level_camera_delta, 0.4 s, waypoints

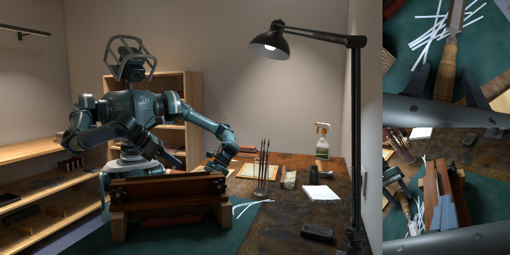R -52 241 832, 77 63 11, 14 0 -99, 0. L 41 421 1048, -58 76 -28, -43 0 90, 55. Base. Camera 454, 0 15 99, 100 3 0

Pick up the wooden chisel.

R500500500 L500515500500500500461 B500500500
